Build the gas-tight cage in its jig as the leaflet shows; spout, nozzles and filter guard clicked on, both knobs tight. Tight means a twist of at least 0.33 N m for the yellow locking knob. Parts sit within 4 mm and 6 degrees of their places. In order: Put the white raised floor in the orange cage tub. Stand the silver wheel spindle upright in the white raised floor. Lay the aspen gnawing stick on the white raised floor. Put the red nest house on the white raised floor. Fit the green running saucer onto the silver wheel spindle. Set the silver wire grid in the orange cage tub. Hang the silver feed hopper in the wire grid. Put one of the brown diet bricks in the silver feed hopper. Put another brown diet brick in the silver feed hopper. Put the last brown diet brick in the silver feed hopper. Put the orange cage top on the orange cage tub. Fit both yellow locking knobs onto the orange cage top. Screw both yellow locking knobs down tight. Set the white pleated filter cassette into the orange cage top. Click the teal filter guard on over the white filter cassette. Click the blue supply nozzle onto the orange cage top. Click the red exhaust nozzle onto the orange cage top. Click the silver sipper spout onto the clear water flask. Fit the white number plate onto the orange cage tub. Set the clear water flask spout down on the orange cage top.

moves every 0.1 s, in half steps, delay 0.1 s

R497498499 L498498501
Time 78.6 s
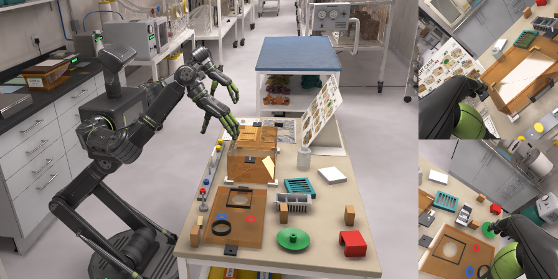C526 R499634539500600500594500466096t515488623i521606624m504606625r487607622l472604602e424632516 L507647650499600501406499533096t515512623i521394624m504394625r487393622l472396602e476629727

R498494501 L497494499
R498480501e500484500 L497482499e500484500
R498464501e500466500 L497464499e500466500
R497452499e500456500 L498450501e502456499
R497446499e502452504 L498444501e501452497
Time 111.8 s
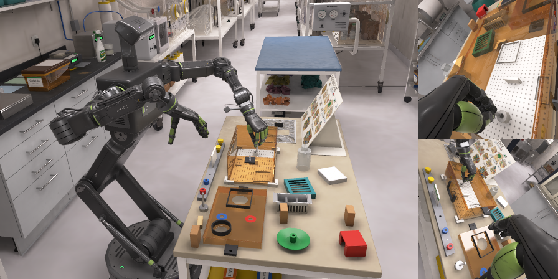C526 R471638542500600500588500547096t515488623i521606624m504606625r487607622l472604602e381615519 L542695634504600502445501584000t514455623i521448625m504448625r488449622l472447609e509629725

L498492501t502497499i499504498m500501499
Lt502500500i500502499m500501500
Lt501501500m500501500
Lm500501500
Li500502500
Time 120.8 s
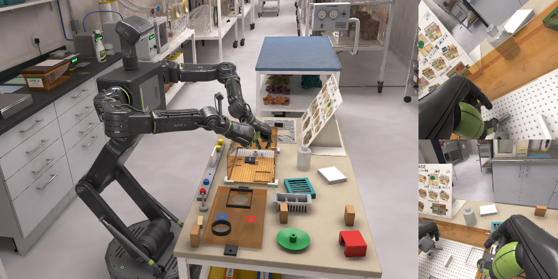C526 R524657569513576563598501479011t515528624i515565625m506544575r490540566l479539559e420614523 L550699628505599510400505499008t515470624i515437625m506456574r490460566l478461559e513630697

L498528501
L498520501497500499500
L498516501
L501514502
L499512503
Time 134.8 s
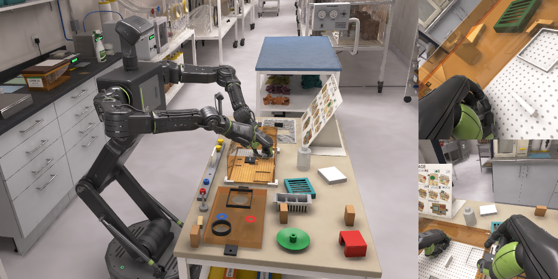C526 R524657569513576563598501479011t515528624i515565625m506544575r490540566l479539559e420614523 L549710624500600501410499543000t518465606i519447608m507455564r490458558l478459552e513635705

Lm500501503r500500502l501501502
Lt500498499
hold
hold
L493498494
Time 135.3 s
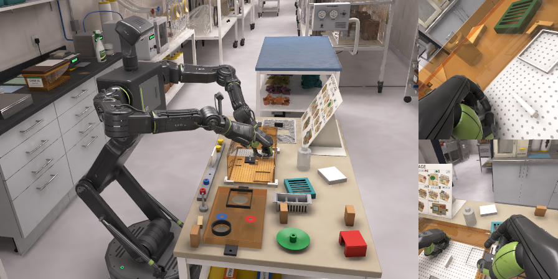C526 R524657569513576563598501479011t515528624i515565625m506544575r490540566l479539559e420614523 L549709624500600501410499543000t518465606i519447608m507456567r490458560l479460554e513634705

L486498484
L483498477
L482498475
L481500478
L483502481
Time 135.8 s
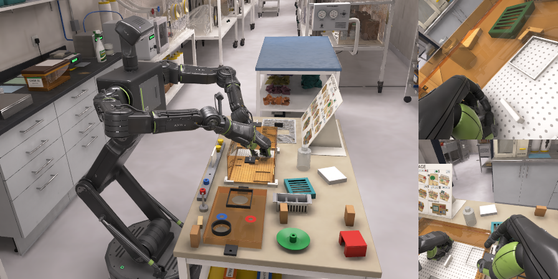C526 R524657569513576563598501479011t515528624i515565625m506544575r490540566l479539559e420614523 L546709619500600501410499543000t518465606i519447608m507456567r490458560l479460554e513635702

L489506490
L497508497
L498506501
Lm500500501r500500501
Lt500499500i500501500m500500501r500500501
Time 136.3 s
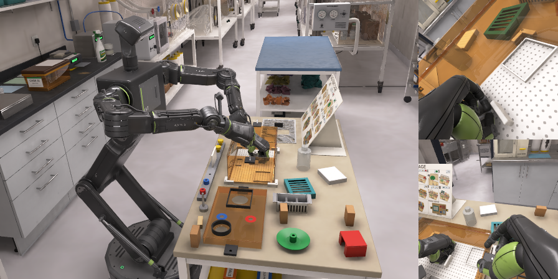C526 R524657569513576563598500479011t515528624i515565625m506544575r490540566l479539559e420614523 L544711617500600501410499543000t518465606i519448608m507456567r490458560l479460554e513637699

Lt500501500i500499500m500500499r500500499
Lt500504500i500496500m500500499r500500499
Lt500506500i499494500
Lt500508501i499487500m500500503r500500502l500500502
Lt500503500i498487500m500500505r500502503l500500503
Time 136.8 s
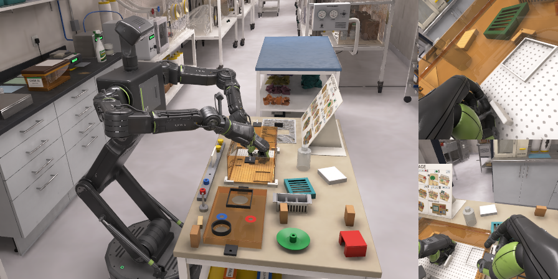C526 R524657569513576563598501479011t515528624i515565625m506544575r490540566l479539559e420614523 L544711617500600501410499543007t518471606i519442607m507456567r490458560l479460555e513637699

Lt500499500i498489500m500500506r500502504
Lt500497499i498494500r500502503
Lt500499500i499500500m500500503r500500503l501501503
Lt500498499i501505499m500500499r500499501l501501501
Lt500498499i501506499m500500497r500499498l500500498
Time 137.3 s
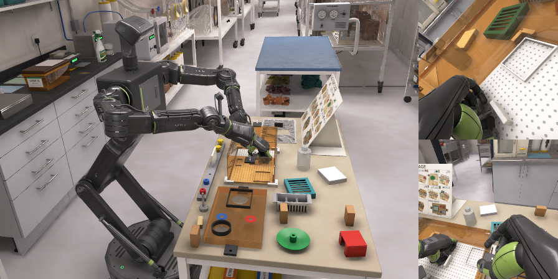C526 R524657569513576563598501479011t515528624i515565625m506544575r490540566l479539559e420614523 L544711617500600501410499543011t518470606i517432607m507457574r490460565l479461559e513637699

Lr500500497l501500497
Lm500500497r500500497
L500492504t500499500i500502500m500500497r500500497l501499498
L502486510t500499500m500500497l500500498
L507488521500504500500t500502502i500499502m500500505r500500502l500500502
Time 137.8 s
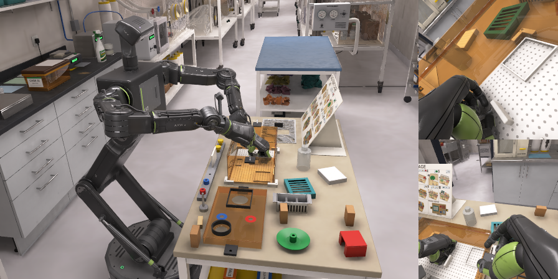C526 R524657569513576563598501479011t515528624i515565625m506544575r490540566l479539559e420614523 L545711617500600501410499543006t518468605i518438606m507456569r490460561l479460555e513637699

L509496529500506500500r500501504e501490522
L509500529500506500500t500502501
L508502523r500500502l500500502
L505504515r500499502l500500502
L501508506
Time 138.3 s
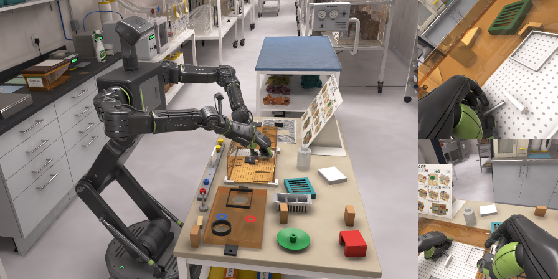C526 R524657569513576563598501479011t515528624i515565625m506544575r490540566l479539559e420614523 L547711623500600501411499546008t518470606i518437608m507457574r490460565l479461558e513635705

L499506503
Li499499500
hold
Lt500495500i500504501
hold
hold
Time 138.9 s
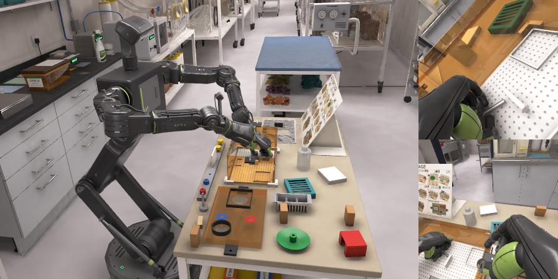C526 R524657569513576563598500479011t515528624i515565625m506544575r490540566l479539559e420614523 L547711623500600501411500546005t518468606i518439607m507457574r490460566l479461559e513635705

Li501505500
Lt500499500i501505500
Lt500499500
Lt500503500i500504500
Lt500500499i500501499
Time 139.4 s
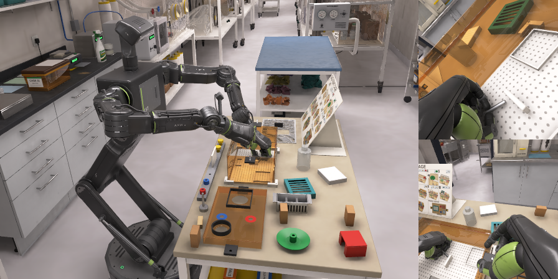C526 R524657569513576563598501479011t515528624i515565625m506544575r490540566l479539559e420614523 L547711623500600501411500546000t518464606i519445607m507457574r490460566l479461559e513635705

Lt500498498i500502499m500500497r500500497l500500498
Lt500496498
Lt500496499i500502500m500500497l501500497
Lm500500497r500500497
Li500503499m500500497l501499498
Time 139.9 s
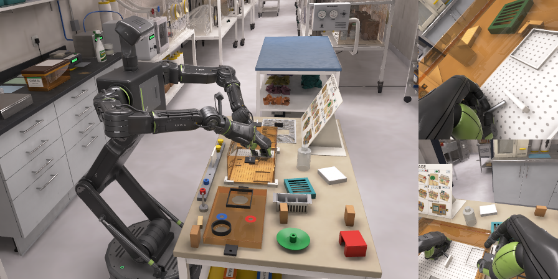C526 R524657569513576563598500479011t515528624i515565625m506544575r490540566l479539559e420614523 L547711623500600501411499546000t518464605i519446607m507456571r490460563l479461557e513635705

Lm500500497r500500497l500500498
Lm500500497r500500497l500500498
Lm500500497l500500498
hold
Lm500499498r499499499l500499498
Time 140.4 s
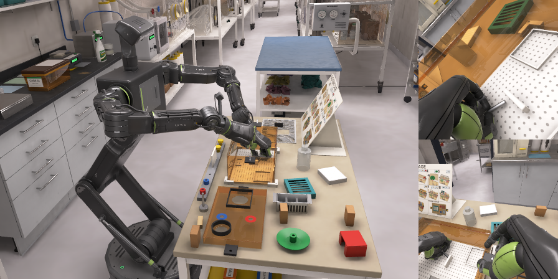C526 R524657569513576563598500479011t515528624i515565625m506544575r490540566l479539559e420614523 L547711623500600501411499546000t517464606i519446607m507456566r491460559l479460554e513635705

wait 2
L496498502r500499499
L496492502
L499486503
L501484502
L498484501
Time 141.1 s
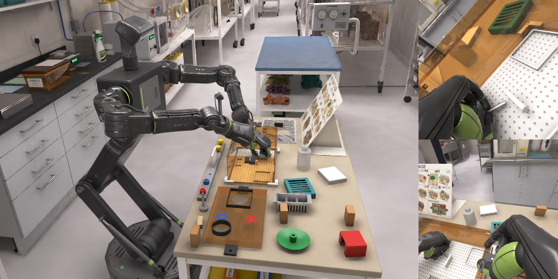C526 R524657569513576563598501479011t515528624i515565625m506544575r490540566l479539559e420614523 L547710624500600501411499546000t518464606i519446607m507455565r490458558l479459552e513635705

L498486501500502500500
L498490501
hold
hold
L499484503
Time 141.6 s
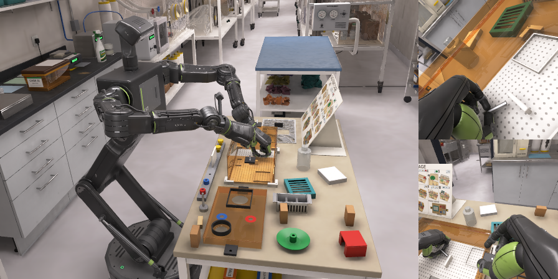C526 R524657569513576563598501479011t515528624i515565625m506544575r490540566l479539559e420614523 L547708623500600501412499547000t518464606i519446607m507455565r490458558l479459552e513633706

L499468503
L498456501498498501500
L495450502496498502500e500472511
L491442500490498502500e499470518
R498498505 L487438501485494505500
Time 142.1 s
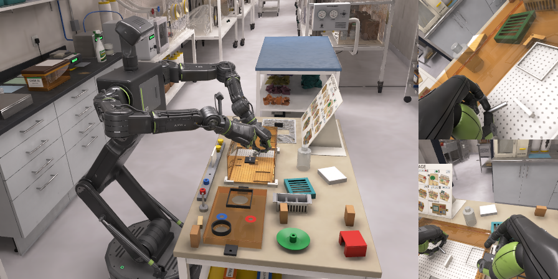C526 R524657569513576563598501479011t515528624i515565625m506544575r490540566l479539559e420614523 L547700623499600500411499546000t518464606i519446607m507455565r490458558l479459552e513629708

R503500523502500499500 L487442499477492508500
R510504542504500498500e522490510 L488452503472490510500i501504498r500499500
R518510564506502495500 L491466504466488513500
R522512580508504494500 L492476506461486515500
R522514584509504496500 L490480507459484516500
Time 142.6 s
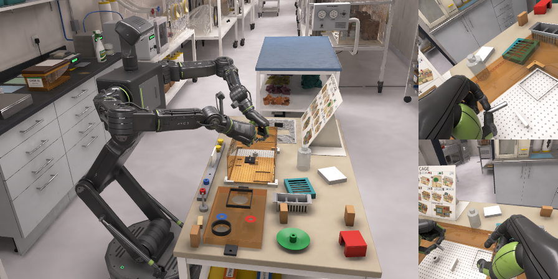C526 R526658577515574565598499479011t515528624i515565625m506544575r490540566l479539559e424613525 L544686622492597477408502539000t518464606i519446607m507455565r490458558l479459552e511627717

R521510581508504494500 L489478505458484514500
R518510569506502495500 L488480503458486514500
R512508556507502497500e537498525 L490482502460486513500e481526537
R511508550507502497500 L492484501465486511500
R510508548505502498500 L492486501474490510500
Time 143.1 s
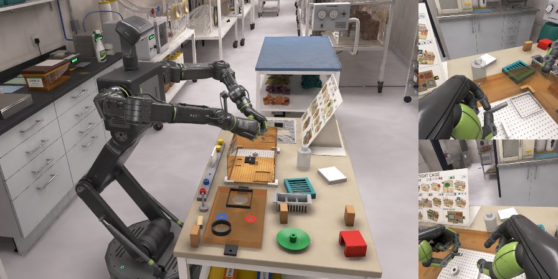C526 R533662598519568570597497476011t515528624i515565625m506544575r490540566l479539559e437609533 L541680622486578438403501523000t518464606i519446608m507455565r490458558l479459552e506636731

R511506545505502498500 L494492501485496507500
R511504539505502498500
R505502522
R499500507501502497500
hold
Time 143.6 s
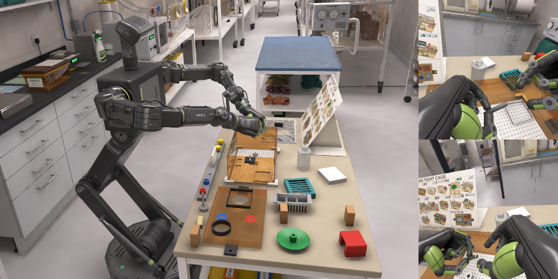C526 R536663608521565573597497475011t515528624i515565625m506544575r490540566l479539559e442616535 L540679621485571431402499520000t518464606i519446608m507455565r490458558l479459552e505637733

hold
R497496499500500500500
hold
R498498501
L497498497
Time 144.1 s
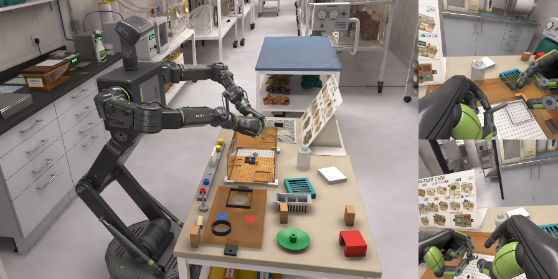C526 R536663607522565573597496474011t515528624i515565625m506544575r490540566l479539559e441617534 L540679621485571431402499520000t518464606i519446608m507455565r490458558l479459552e505637733

hold
hold
hold
R500506509
R502514514
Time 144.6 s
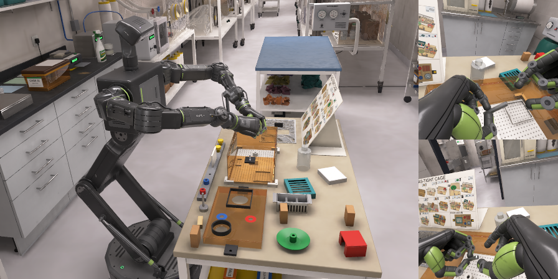C526 R536663607522565573597496474011t515528624i515565625m506544575r490540566l479539559e441617535 L540679621485571431402499520000t518464606i519446608m507455565r490458558l479459552e505637733

R502518519
R503520521502500499500
R502516519
R503512516
R502510514500500500500 L498496501
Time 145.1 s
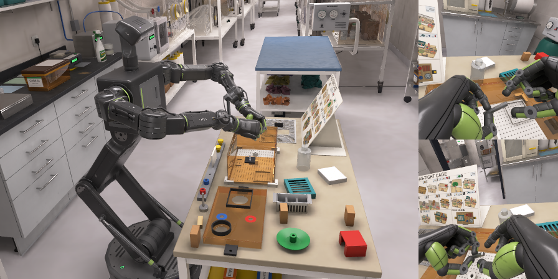C526 R537668613522565573597496474011t515528624i515565625m506544575r490540566l479539559e445624537 L540679621485571431402499520000t518464606i519446608m507455565r490458558l479459552e505637733

R501510513
R499504507
L497498499
R497498499
hold
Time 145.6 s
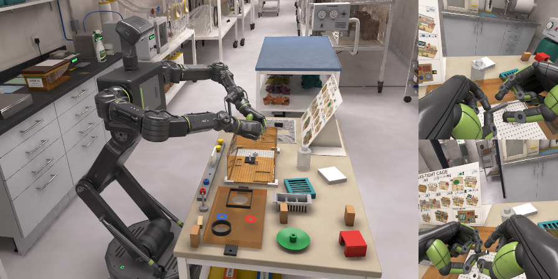C526 R538670615522565573597496474011t515528624i515565625m506544575r490540566l479539559e446626538 L540679621485571431402499520000t518464606i519446608m507455565r490458558l479459552e505637733

Rt500506500i500496500
hold
Rt500506500i500496500
Rt500505500i500495500
Rt500505500
Rt500505500i501495500
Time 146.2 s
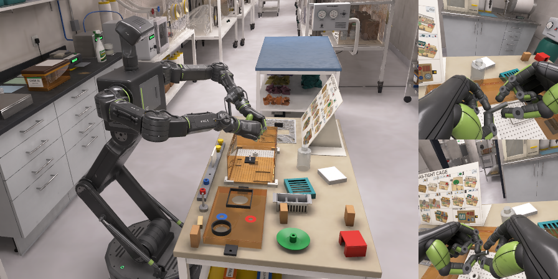C526 R538670615522565573597496474001t515535625i516559626m506544574r490540566l479539559e446626538 L540679621485571431402499520000t518464606i519446608m507455565r490458558l479459552e505637733

Rt500505500i501495500
Rt500502499i500498499
Rt501506498i501494498m500500498r500500499l500500499
Rt501509496i501491496m500500497r500500497l500500497
Ri501492497l501500497
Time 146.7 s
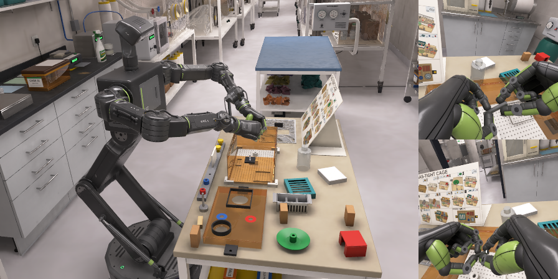C526 R538670615522565573597496474000t515537625i516557626m506544574r490540566l479539559e446626538 L540679621485571431402499520000t518464606i519446608m507455565r490458558l479459552e505637733

Rt501509497i501491497m500500497r500500497
Rm500500497r500500497l501501497
Rm500500497
R497498499m500500497r499500497
Rm500500497r499500497l500500498
hold
Rm500500497r500501497l500500498
hold
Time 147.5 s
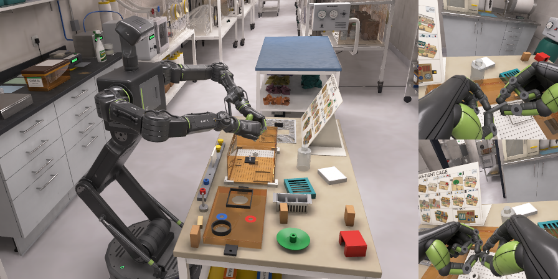C526 R538671615522565573597496474000t515538624i516556625m506544567r490540558l479540553e446626538 L540679621485571431402499520000t518464606i519446608m507455565r490458558l479459552e505637733

hold
Rm500500497r500501499l500501499
hold
hold
Rm500501499r500502499l500501499
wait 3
Lt500499500i500502499
Lt500501500i500501500
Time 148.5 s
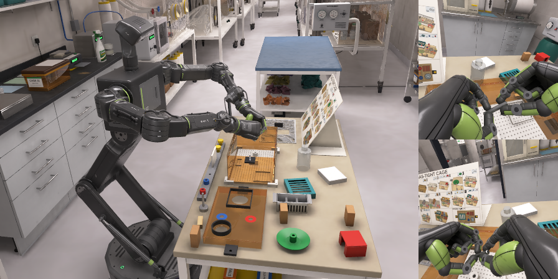C526 R538671615522565573597496474000t515538624i516556625m506545562r490543556l478542550e446626538 L540679621485571431402499520000t518464606i519446608m507455565r490458558l479459552e505637733

Lt500502500i500498500
Lt500504501i500495500
Lt500510501i499487500m500501502r500500502l500500502
R497498499 Lt500507501m500501505r500500503l501502503
Lt500504500i499493500m499501507r500500504l500501505
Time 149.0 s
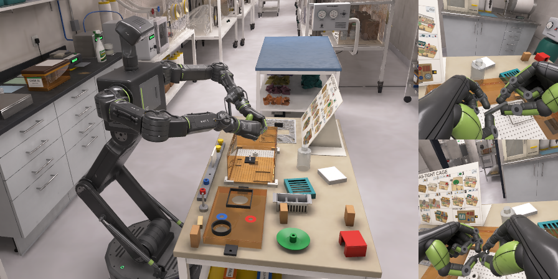C526 R538670615522565573597496474000t515538624i516556625m506545562r490543556l478542550e446626538 L540679621485571431402499520005t517468607i519441608m507456565r490458558l479459552e505637733

Li499498500m499500506r500502505
L500494504m500500504l500500503
L501490513m500500503r500502503
L502484523499500498500r500500502l500500502
L504480533
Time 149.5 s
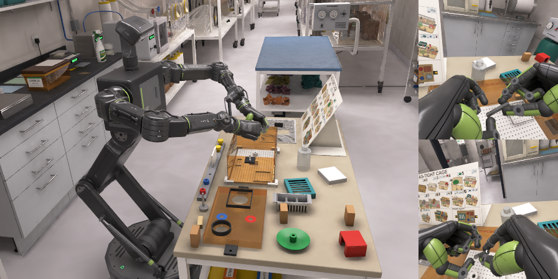C526 R538671614522565573597496474000t515538624i516556625m506545562r490543556l478542550e446626538 L541678622485571431402499520012t517472607i517434608m506457573r490460564l479461558e504637734

L505478535r500500501
L504482529l501500501
L501488517
hold
hold
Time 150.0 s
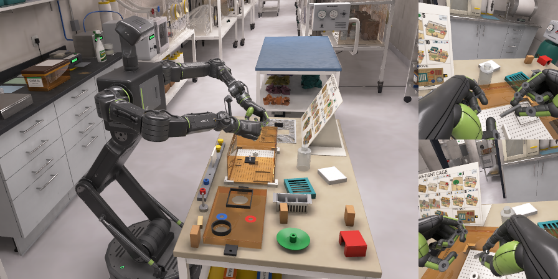C526 R538670615522565573597496474000t515538624i516556625m506545562r490543556l478542550e446626538 L542674630486571431402500520012t517473607i517433608m506457574r490460566l479461560e501634740

L497498499
hold
R497494503495498498500 L497494508
R498490510486494498500 L499488522504504498500
R501492522472488495500e526446528 L501480541505508498500
R505502535454480494500e543428553 L501472556508512499500
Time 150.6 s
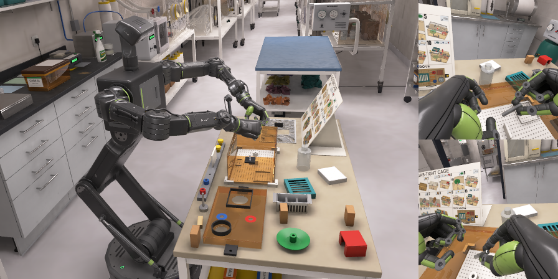C526 R538670615521568570597494477000t515538624i516556625m506545562r490543556l478542550e447624539 L542673632485572432402500521012t517473607i517433608m506457574r490460566l479461560e500633742

R507512545445472494500 L502470565508512499500
R506522548442470497500 L502470565507512497500
R507528545443470499500e548452588 L502470565509514496500
R507534541446470502500e542492575 L501468565510514498500
R504542538452470506500e539518568 L501466567510516498500
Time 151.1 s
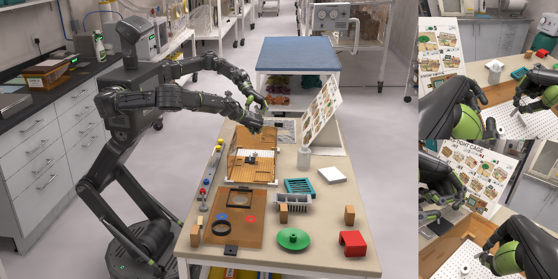C526 R540676625510593534599487506000t515538624i516556625m506545562r490543556l478542550e459607557 L543666649480577439405500532012t517472607i517433608m506457574r490460566l479461560e492626753

R502552534457472506500 L500464570510516498500
R501552528467478504500 L501466565509514496500
R501544517479488503500e519540533 L499474551507512497500
R498528505492494501500e511540510 L498484529
R497512499 L497492508502504499500
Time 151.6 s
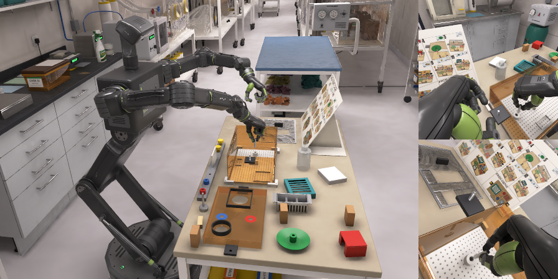C526 R541690633501600501595499530000t515538624i516556625m506545562r490543556l478542550e468615572 L544658668474582448410499544012t517472607i517433608m506457574r490460566l479461560e484624760

L497498499
hold
hold
R498506501
R500514500497502499500
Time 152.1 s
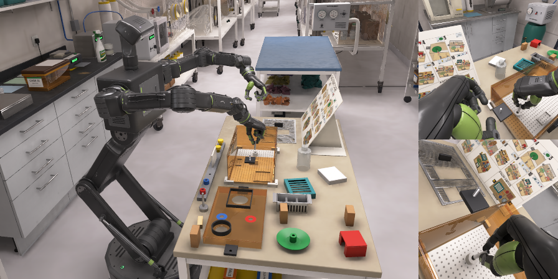C526 R541691632501600501595499531000t515538624i516556625m506545562r490543556l478542550e468615572 L544658669474582449411499545012t517472607i517433608m506457574r490460566l479461560e484624760

R499518498
R497516499
R497510497
hold
hold
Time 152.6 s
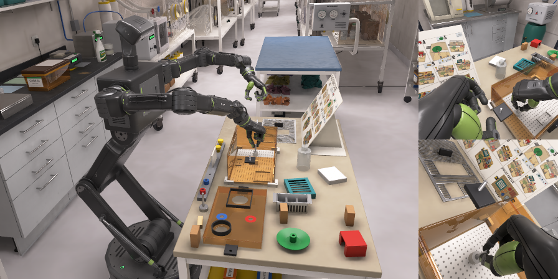C526 R542695633501600500595499530000t515538624i516556625m506545562r490543556l478542550e469618573 L544658669474582449411499545012t517472607i517433608m506457574r490460566l479461560e484624760

hold
R497504499
R497510499
R497512499
R497510499
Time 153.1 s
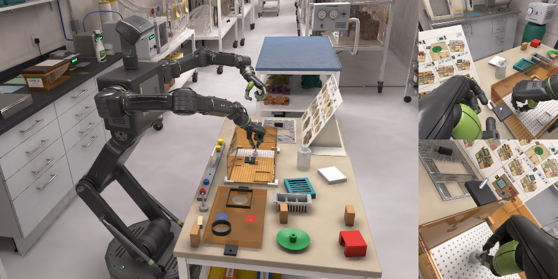C526 R542697632501600500595499530000t515538624i516556625m506545562r490543556l478542550e469619573 L544658669474582449411499545012t517472607i517433608m506457574r490460566l479461560e484624760

R496506500e503518501
Re503514501
hold
hold
Rt502506498i501494498 L493480503503504497500
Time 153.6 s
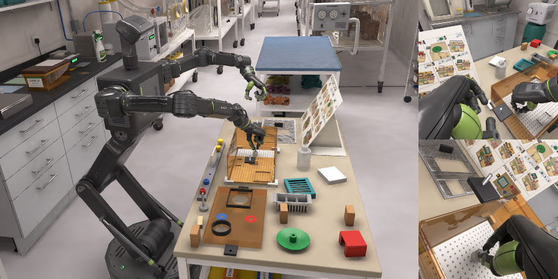C526 R542698632501600500595499530000t515538624i516556625m506545562r490543556l478542550e469621573 L544658669474582449411499545012t517472607i517433608m506457574r490460566l479461560e484624760

R497496499t500502499i500498499 L487458510508510488500
R497484499t500499500i500501500 L474440520515526476500
R497464499t500497500i500503500 L462434532523542463500
R497436499t500495500i499505500 L455436537529552461500
R493414494500502500500t500499500i500501500e490446491 L454446540532554464500
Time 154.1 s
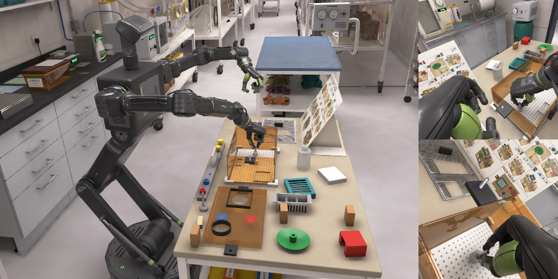C526 R542695632501600500595499530000t515536624i516558625m506545562r490543556l478542550e468619572 L540648674480591463421508561012t517472607i517433608m506457574r490460566l479461560e482622762

R481402471500510500500t500492500i499508500m500500502r500499502l500499501 L454458540534556467500
R465406446500520500500t500481500i499518500m500497505r500498506l501498505 L454468538533556472500e499486498
R451420423500530500500t500470500i499530500m500498508r500498504l500498504 L462484528529546481500e501486497
R442436410500536500500t500464500i499536499m500499504r500497505l501499506 L475498518521532488500
R436454401502540499500t500470498i500529498m500500506r500498504l500499504 L486502508511516495500
